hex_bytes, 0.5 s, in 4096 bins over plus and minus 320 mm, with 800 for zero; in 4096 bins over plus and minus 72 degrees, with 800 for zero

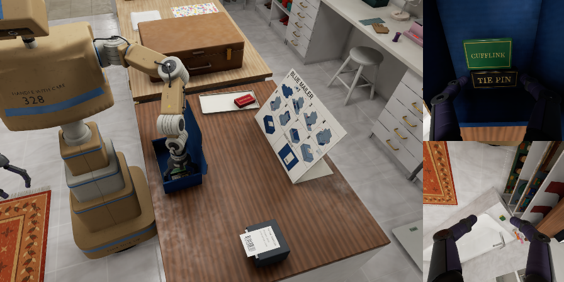R -667 849 531, 31 92 -23, 89 -20 42, 61, tips 0 -39 146, 0 39 146. L -117 982 674, 0 100 0, 95 0 33, 96, tips 0 57 146, 0 -56 147. Base. Camera 1865, 0 75 67, 100 -1 0

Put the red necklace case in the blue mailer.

8008008008008008008448008008008008008007807D955A8737787F25038007E1800800822800800800800
